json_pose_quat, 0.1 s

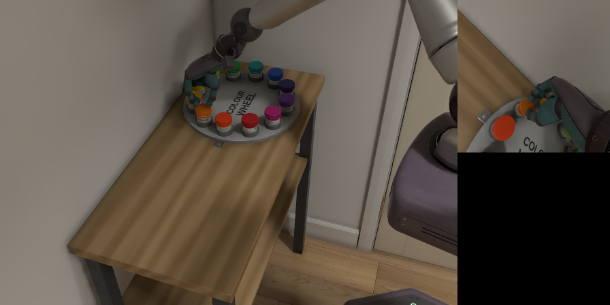R 687 -44 78, 0 0 -100, 91 42 0, 17, tips 15 31 125, 23 63 125, 7 62 125, -10 40 66, -21 39 60. Base. Camera 11 785 848, 44 -60 -66, -83 -56 -4
{"arm": {"position": [0.687, -0.044, 0.078], "rotation": [0.001, 0.539, 0.842, 0.000], "gripper": 0.017, "thumb": [0.015, 0.031, 0.125], "index": [0.023, 0.063, 0.125], "middle": [0.007, 0.062, 0.125], "ring": [-0.010, 0.040, 0.066], "little": [-0.021, 0.039, 0.060]}, "base": [0.000, 0.000, 0.000]}

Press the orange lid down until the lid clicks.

{"arm": {"position": [0.687, -0.044, 0.077], "gripper": 0.000, "thumb": [0.016, 0.042, 0.121], "index": [0.023, 0.057, 0.124], "middle": [0.006, 0.056, 0.123], "little": [-0.021, 0.039, 0.059]}}
